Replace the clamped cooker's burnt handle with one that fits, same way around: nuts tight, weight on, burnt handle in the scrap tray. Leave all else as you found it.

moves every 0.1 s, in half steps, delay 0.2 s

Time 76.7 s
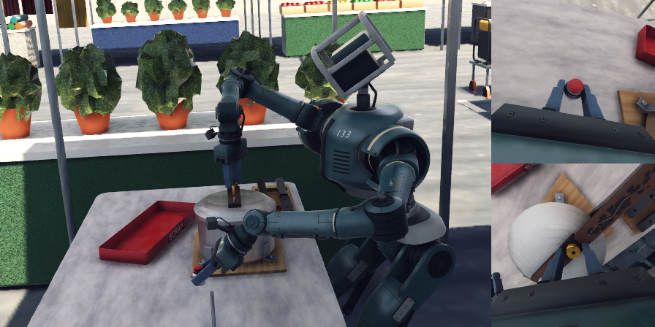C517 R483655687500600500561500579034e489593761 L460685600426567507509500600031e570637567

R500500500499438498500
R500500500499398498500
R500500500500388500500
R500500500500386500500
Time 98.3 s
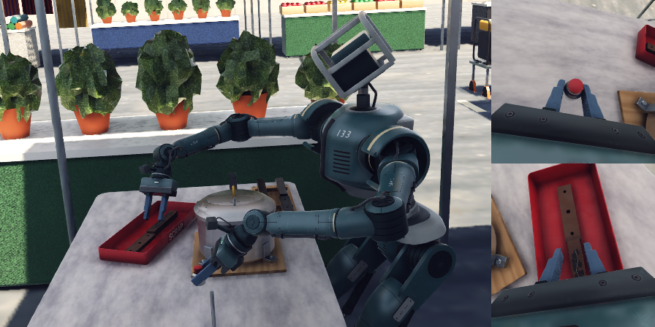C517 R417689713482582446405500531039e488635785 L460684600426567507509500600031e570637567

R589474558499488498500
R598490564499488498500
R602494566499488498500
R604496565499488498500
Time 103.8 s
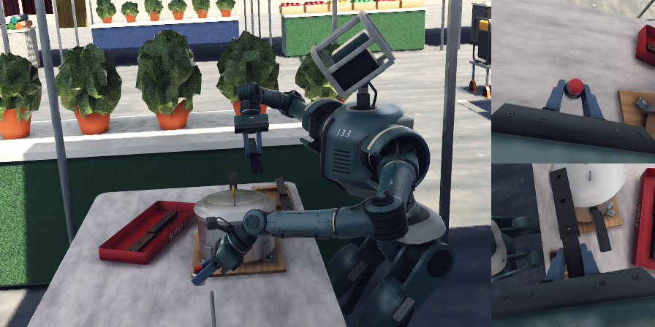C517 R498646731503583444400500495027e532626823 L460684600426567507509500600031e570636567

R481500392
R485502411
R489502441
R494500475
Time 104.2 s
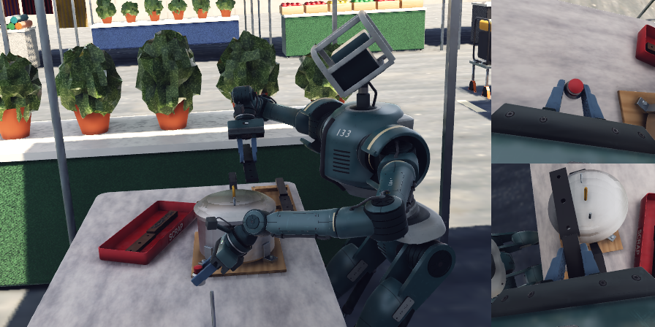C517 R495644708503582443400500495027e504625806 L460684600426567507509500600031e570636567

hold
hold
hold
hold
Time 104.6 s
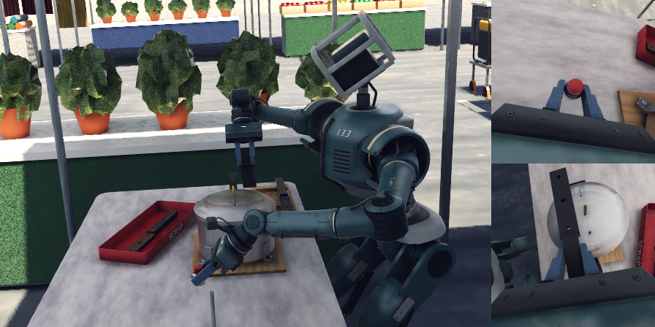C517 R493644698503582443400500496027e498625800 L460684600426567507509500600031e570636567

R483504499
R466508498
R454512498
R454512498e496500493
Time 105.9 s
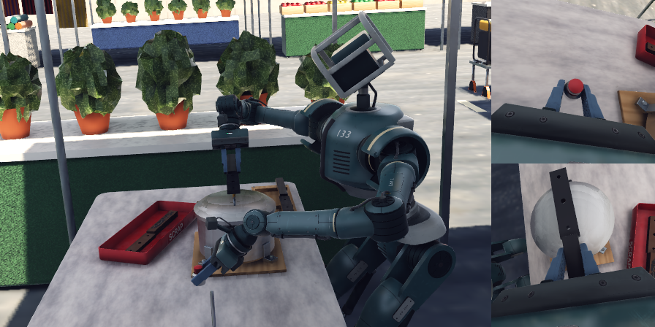C517 R482648698502582443400500496027e497626799 L460684600426567507509500600031e570637567

R501512502
R500516500
R500518500
R500512500
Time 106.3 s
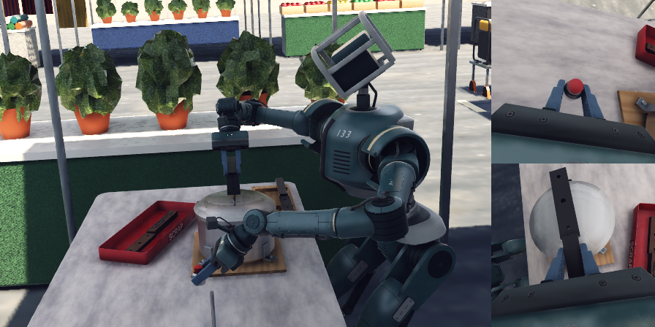C517 R482651698502581442400500496027e498627800 L460684600426567507509500600031e570637567

R502510499
R502510499
R500510500
R500512500
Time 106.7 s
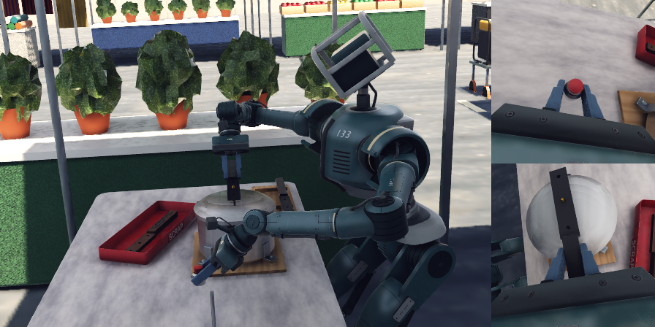C517 R482653698502582443400500496027e498628800 L460684600426567507509500600031e570637567

R500512500
R500510500
R500510500
R502510499
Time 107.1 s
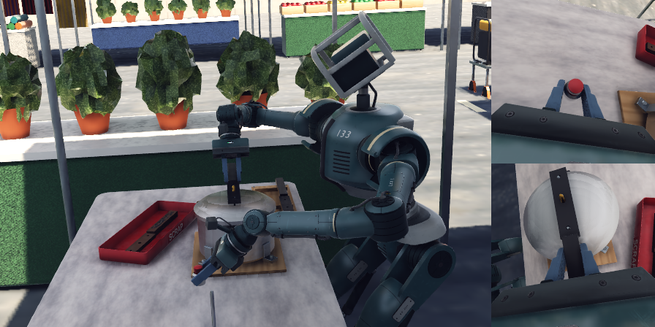C517 R482656698502582443400500496027e498629800 L460684600426567507509500600031e570637567

R502510499
R502510499
R500512500
R500508500
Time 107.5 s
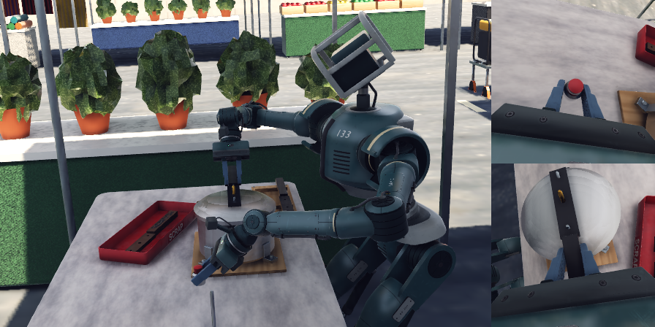C517 R482658698502582443400500496027e498630800 L460684600426567507509500600031e570637567

R500508500
R500500500
hold
hold
hold
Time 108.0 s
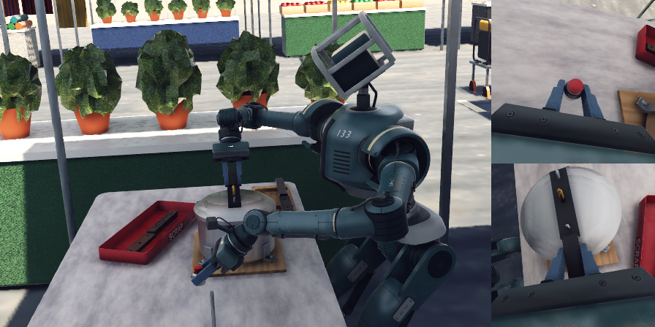C517 R482659698502582442400500496027e498630800 L460684600426567507509500600031e570637567

hold
hold
R499500498500500500517
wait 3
R500494500
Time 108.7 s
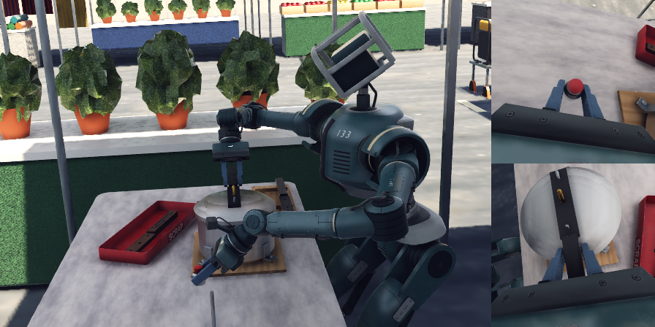C517 R482659697502582442400500496032e498630800 L460684600426567507509500600031e570637567

R500474500
R498452508502500499500
R491444531507502500500
R480448559513504502500
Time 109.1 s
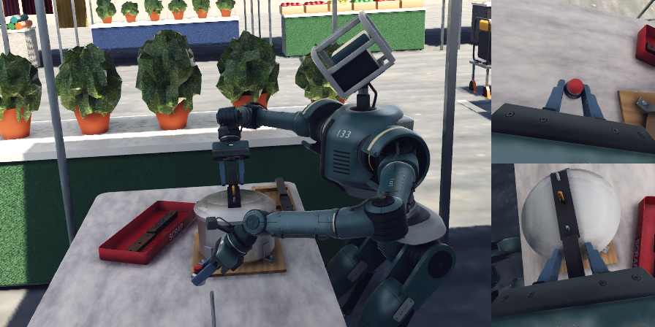C517 R482656697502582442400500496044e498629800 L460684600426567507509500600031e570637567

R471470591517506501500
R465492611521506499500
R465506618523506500500
R465510618523508500500
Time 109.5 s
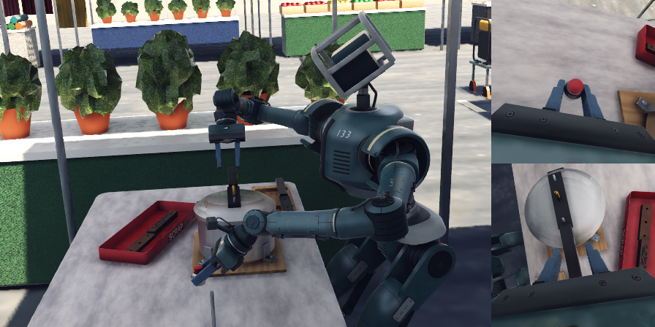C517 R479647706500585448400500498044e501626804 L460684600426567507509500600031e570637567

R465520618523508500500
R465532615525508499500
R467548610525508499500
R470564600524506497500
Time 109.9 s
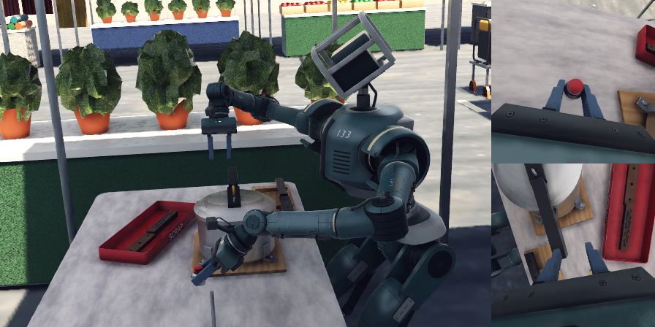C517 R471648735498593464400500505044e511626812 L460684600426567507509500600031e570637567

R475584586524506497500
R482598570523508500500
R486608551523508500500
R493608535522506498500
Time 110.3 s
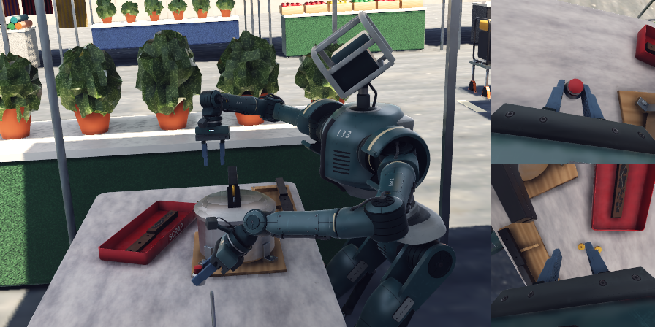C517 R465662756499598481400501510044e518628816 L460684600426567507509500600031e570637567

R495594519520506497500
R499572510513506499500e487506494
R500538504507502500500e490498495
R500510500
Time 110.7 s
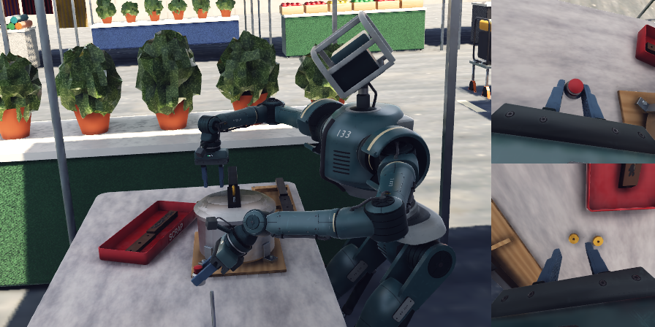C517 R463682765500600495401501515044e518631817 L460685600426567507509500600031e570637567

R502500499500500500500
hold
R500500500500496500496
R500506500500482500500
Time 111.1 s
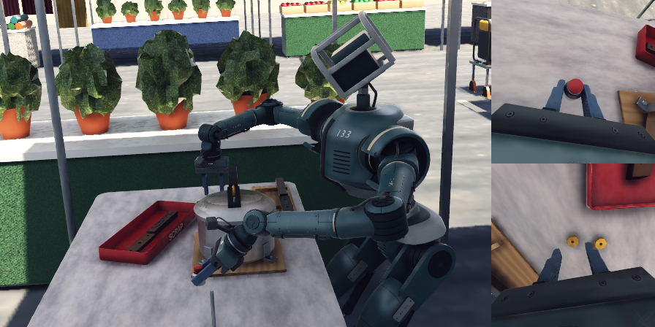C517 R463689765500600500401500516044e517631816 L460685600426567507509500600031e570637567

R499514498500466500500
R499520498500450500500
R500522500500440500500
R502524499499436498500
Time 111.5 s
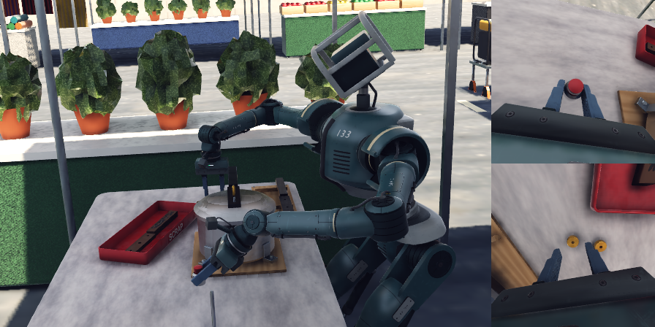C517 R463691765500600500400500503044e517631816 L460684600426567507509500600031e570637567

R502524499499436498500
R501526497498446501500
R500524500498460501500
R500520500500478500500
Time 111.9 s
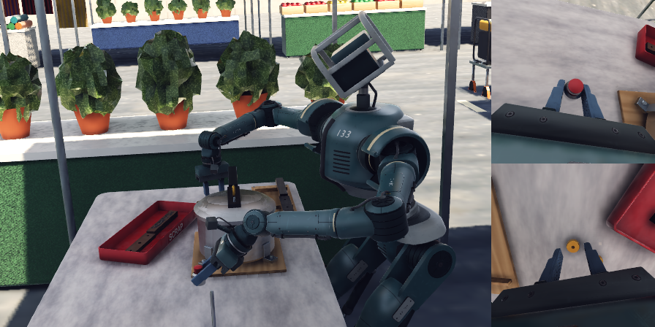C517 R463695765501600501407501464040e517632816 L460684600426567507509500600031e570637567

R500514500
R500506500
hold
hold
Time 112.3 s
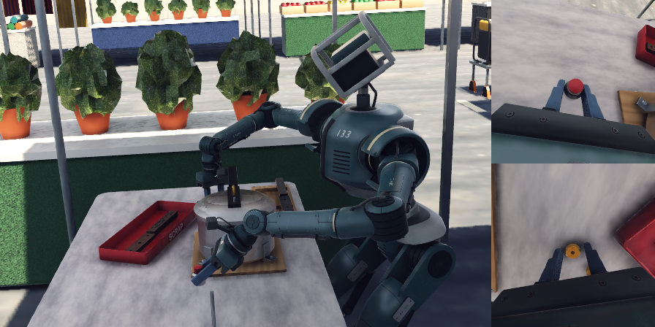C517 R463700765500600501419500442040e516633815 L460684600426567507509500600031e570637567

R500500500500500500460
hold
hold
hold
hold
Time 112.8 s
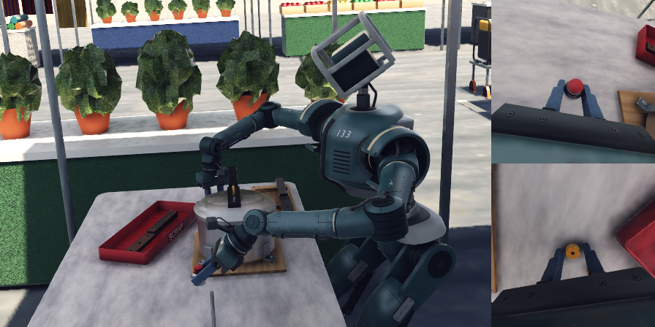C517 R463700765500600501419500442036e516633815 L460684600426567507509500600031e570637567

hold
R500496500
R500476500
R500448500500496500500
R500416500500482500500
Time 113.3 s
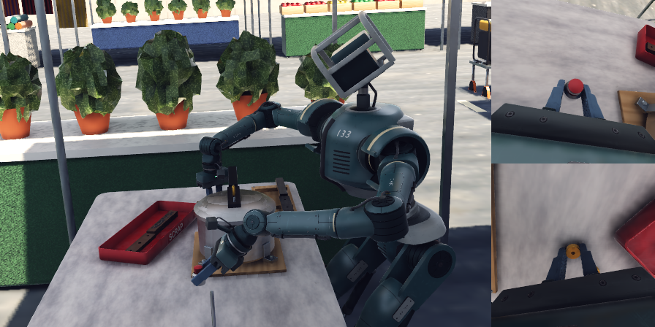C517 R463700765500600501419501442025e516633815 L460684600426567507509500600031e570637567

R501390497500464500500
R503378489500446500500
R505378481499434498500
R509384464499430498500e466478479 Le502500499
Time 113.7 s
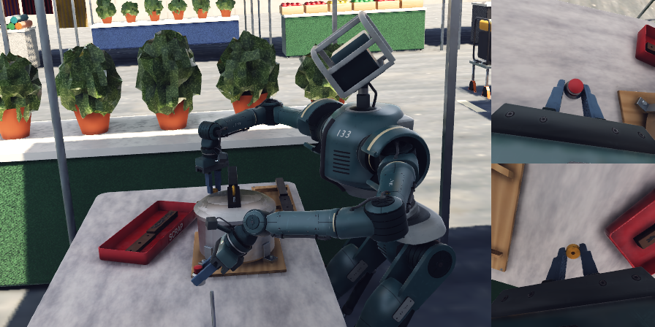C517 R463683765499600500427500431025e517631816 L460684600426567507509500600031e570637567

R512392448500430500500e458474470
R519406427502428499500
R523422411502428499500
R526444397499430498500e444460443
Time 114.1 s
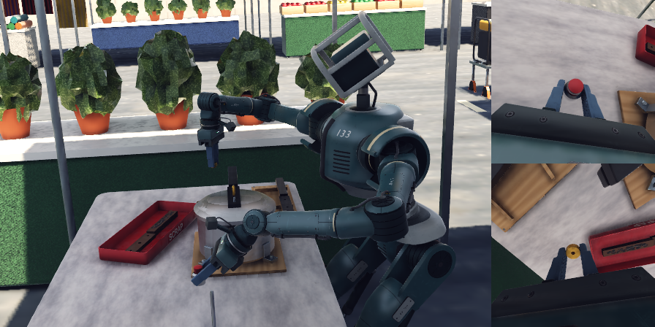C517 R465658757499600500470500405025e511626812 L460684600426567507509500600031e570637567

R530460388497430499500e453438439
R531476382499430498500e455442434
R531488382500430500500e456450424
R530498381499430498500e458460416
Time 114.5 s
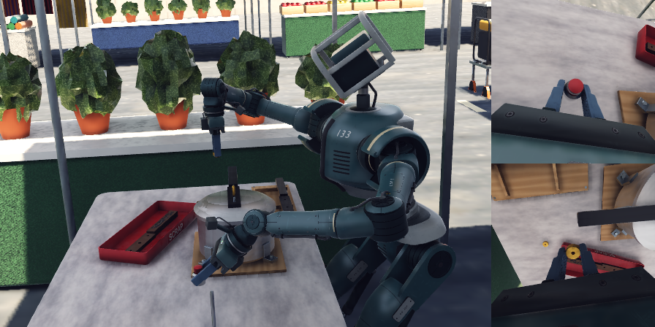C517 R470645736500600500523500403025e499617799 L460684600426567507509500600031e570637567

R532500380497430499500e460470407
R532500380497430499500
R530500385497434499500
R526502402497444499500
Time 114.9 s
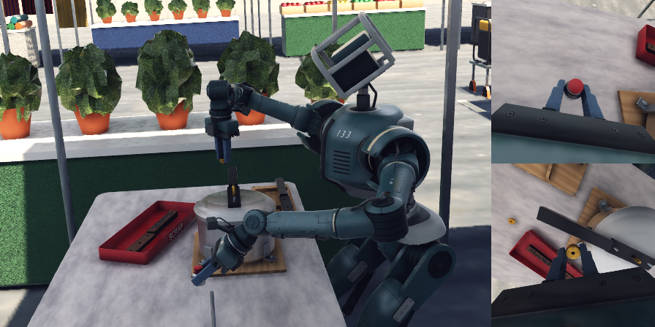C517 R477643710500600501569501428025e489608781 L460685600426567507509500600031e570637567

R520500426498458501500
R512500462500476500500
R503500489
hold
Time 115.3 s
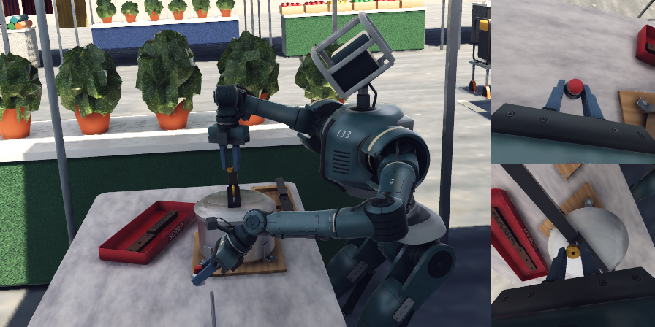C517 R482643690500600500592500460025e483607761 L460685600426567507509500600031e570637567

hold
R501518502
R501538502
R499538503
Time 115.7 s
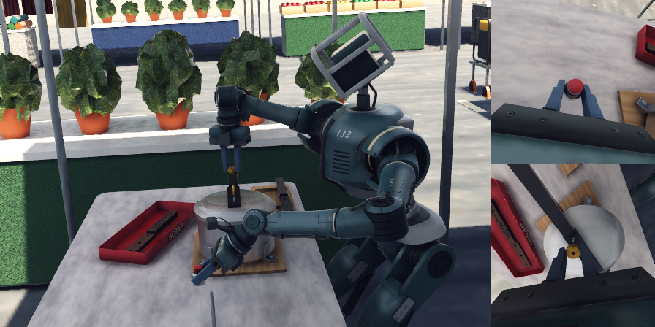C517 R483643687500600500594500466025e483607760 L460684600426567507509500600031e570637567

R500528500
R500514500
hold
hold
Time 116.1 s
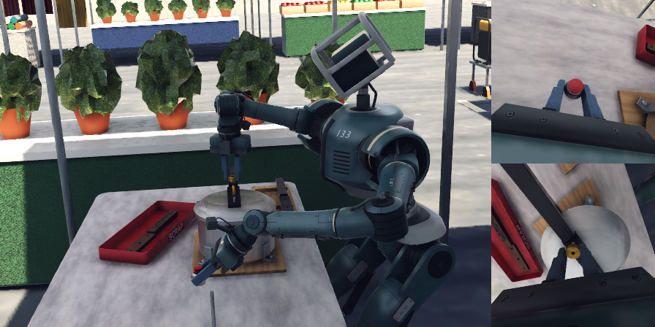C517 R483651687500600500594500466025e482610761 L460684600426567507509500600031e570637567

hold
R500502500
R500506500
R500510500e500498504
R500512500
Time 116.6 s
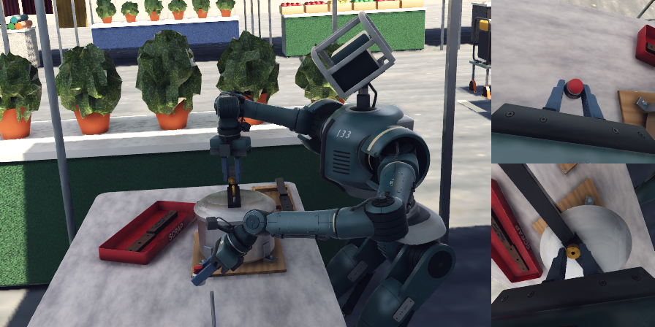C517 R483651687500600500594500466025e482611761 L460684600426567507509500600031e570637567

R500512500
R500516500
R500510500
R499506498498500501500
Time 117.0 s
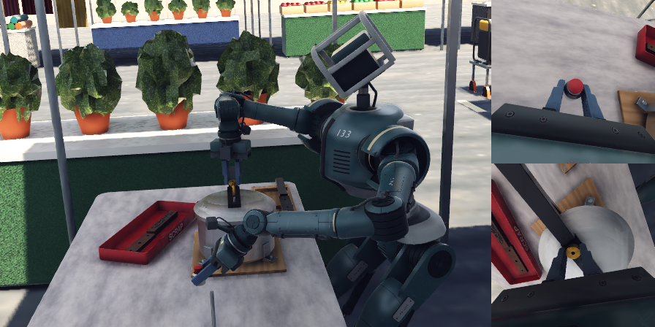C517 R483654687500600500594500466025e482611761 L460685600426567507509500600031e570637567

hold
hold
R497506499500546500500
R497506499500590500500
R497508499501610502500e504486502
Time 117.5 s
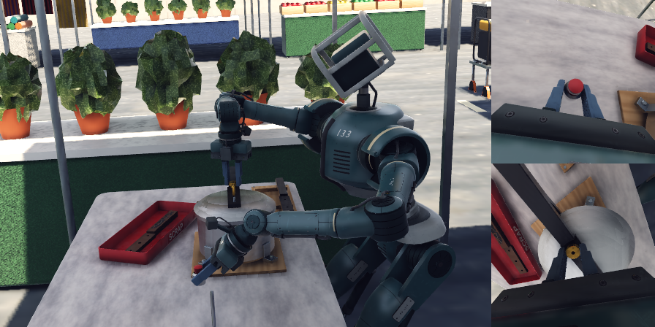C517 R483654687500600500593500463024e482612761 L460684600426567507509500600031e570637567

R499508498501614502500e506482501
R500508500501614502500e506482501
R500508500501608502500e504486500
R498508501500584500500e503488498
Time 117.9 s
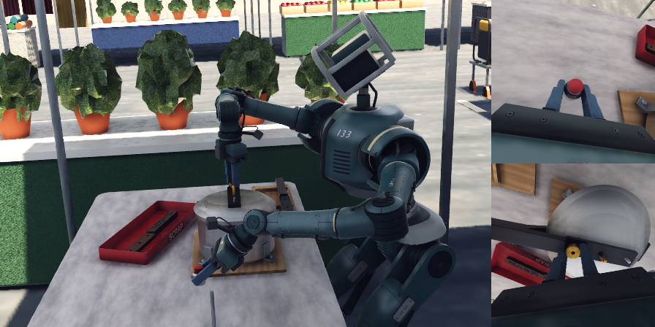C517 R483654687500600500538500407024e483609762 L460685600426567507509500600031e570637567

R499508498502556499500e502494499
R499508498502542499500
R499508498500538500500
R500508500500538500500
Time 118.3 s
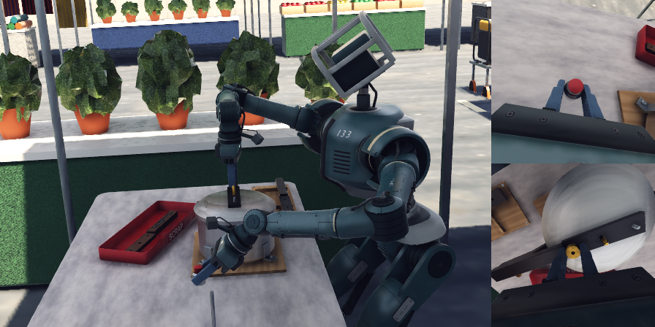C517 R483654687500600500488500401024e484606762 L460684600426567507509500600031e570637567

R500508500500538500500
R500508500500538500500
R499508498502538499500
R500500500500488500500
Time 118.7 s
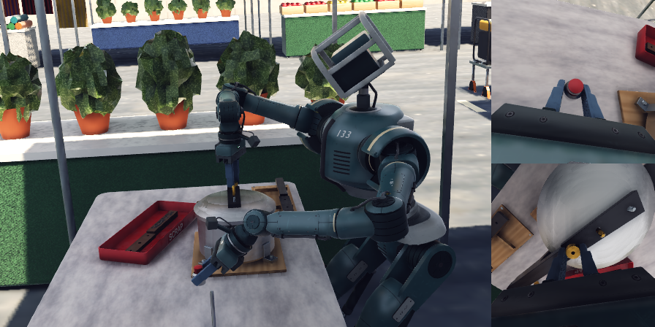C517 R483654687500600500461500408024e484605762 L460684600426567507509500600031e570637567

hold
hold
hold
hold
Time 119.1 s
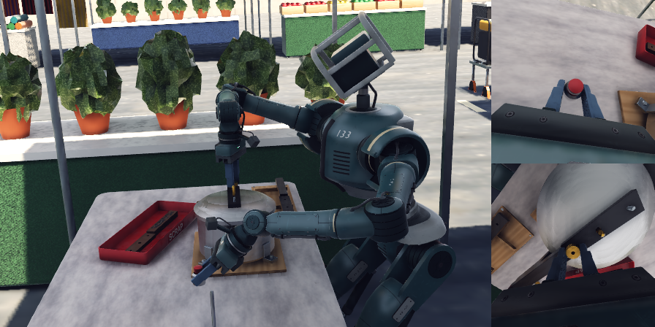C517 R483654687500600500459500409024e484605762 L460685600426567507509500600031e570637567

R500500500500526500500
R500500500500554500500
R500500500500562500500
R500500500500556500500e506484501
R500500500500548500500
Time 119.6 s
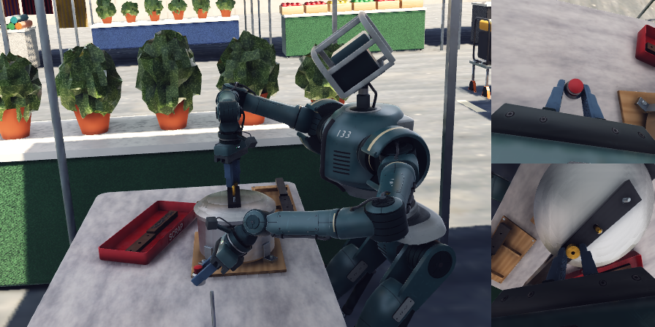C517 R483654687500600500443500418024e484605762 L460684600426567507509500600031e570637567

R500500500501542502500
R500500500501534502500
R500500500500528500500
R500500500500516500500
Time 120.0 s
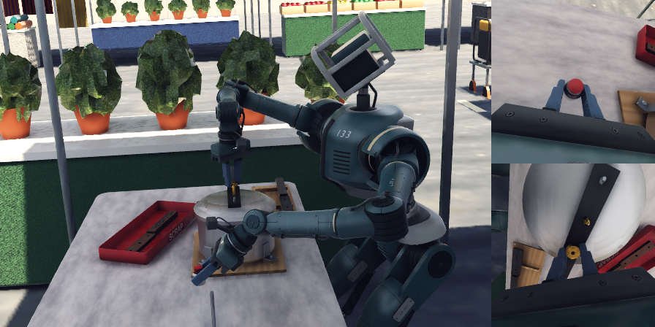C517 R483654687500600500417500445024e485602762 L460684600426567507509500600031e570637567

hold
hold
R500500500500530500500
R500500500500564500500
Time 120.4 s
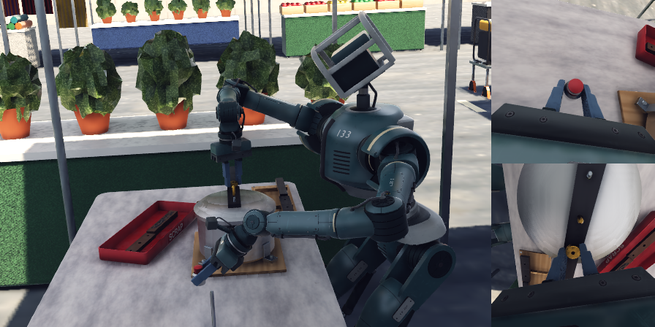C517 R483654687500600500410500456024e485601762 L460684600426567507509500600031e570637567

R500500500501590502500e509480499
R500500500501604502500
R500500500501610502500
R500500500501612502500e511474498
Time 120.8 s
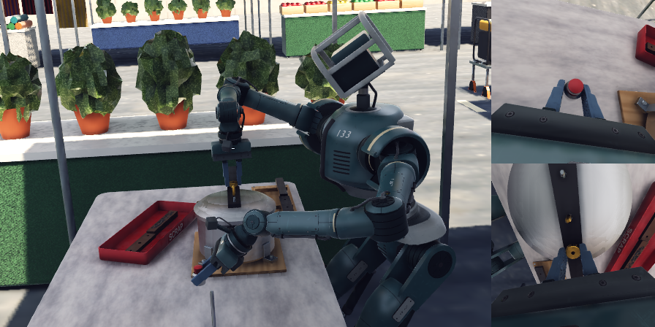C517 R483654687500600500401500486024e486599762 L460684600426567507509500600031e570637567

R500500500501612502500
R500500500501614502500
R498500501504614502500e515472493
R498500501504612502500
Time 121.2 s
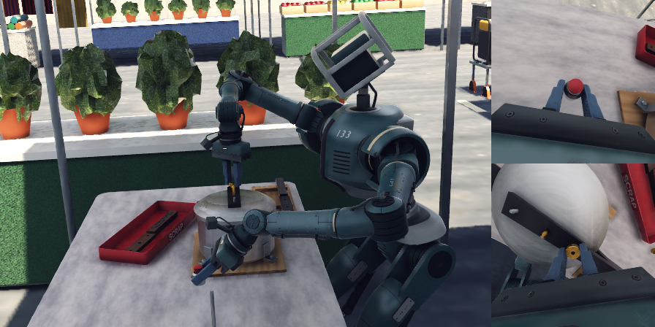C517 R483654687500600499429500570024e488594762 L460684600426567507509500600031e570637567

R498500501504612502500
R498500501501612502500e516470492
R498500501501612502500
R498500501504610502500
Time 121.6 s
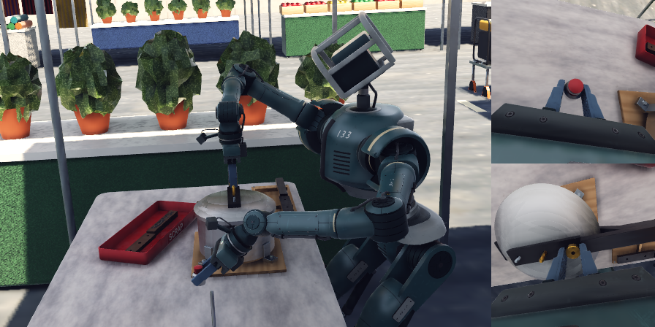C517 R483655687500600500494500600024e491589761 L460685600426567507509500600031e570637567

R498500501503598501500
R498500501501580502500
R498500501501546502500
hold
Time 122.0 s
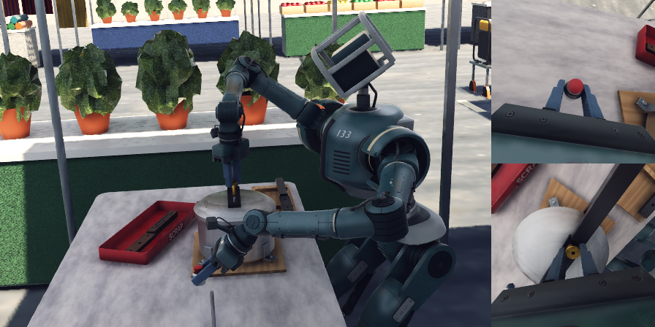C517 R483655687500600500569500573024e495583759 L460684600426567507509500600031e570637567

R498500501500502500500
hold
R498500501500492500510
R498500501500454500500e495508503
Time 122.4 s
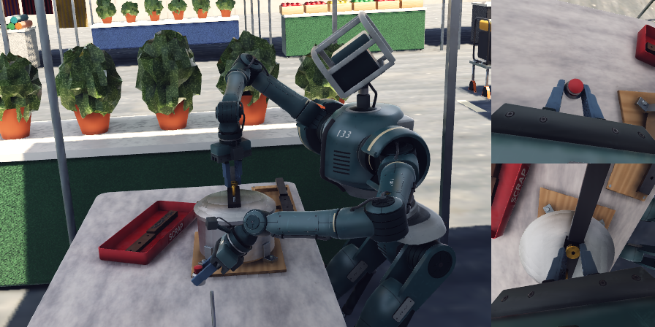C517 R483655687500600500586500550024e496582758 L460684600426567507509500600031e570637567

R500500500499414498500
R502500499499392498500
R500502500499388498500
R501500502499388498500
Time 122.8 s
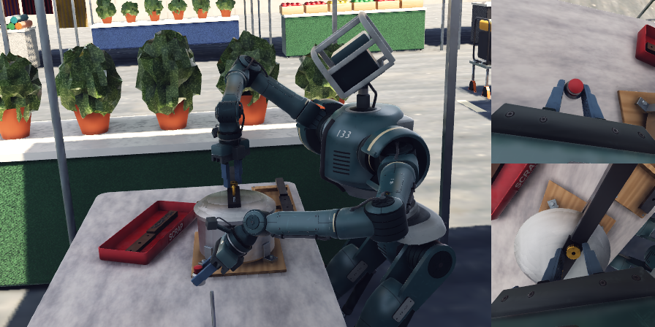C517 R483654687500600500566500575034e494584759 L460685600426567507509500600031e570637567

R500500500499388498500e487522506
R500500500500388500500
R500500500498388501500
R502500499499386498500
